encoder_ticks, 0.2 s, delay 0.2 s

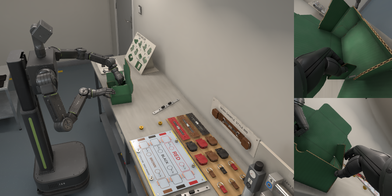R joints 7 25 -48 126 -52 -67 71, 481 -95 907, 74 -2 -67, 66 -14 74, 48, tips 13 15 107, 17 75 107, 3 77 105, -11 81 102, -24 82 89. L joints 68 38 -78 85 80 -49 -32, 590 101 870, 20 7 -98, -33 94 0, 0, tips 13 -34 104, 14 -43 105, 5 -38 53, -9 -36 47, -18 -35 43. Torso joints 701. Base. Camera 275 -1713 1947, 24 80 -55, 96 -29 1
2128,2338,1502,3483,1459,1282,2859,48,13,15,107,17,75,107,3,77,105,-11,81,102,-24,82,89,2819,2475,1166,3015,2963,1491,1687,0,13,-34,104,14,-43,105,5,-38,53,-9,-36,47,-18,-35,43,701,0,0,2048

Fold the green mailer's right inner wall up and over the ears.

2140,2391,1507,3468,1480,1384,2905,28,13,21,104,17,64,105,3,68,105,-11,75,102,-24,77,92,2813,2469,1164,3000,2967,1494,1674,0,17,-63,89,21,-12,83,5,-38,53,-9,-36,47,-18,-35,43,700,0,0,2048
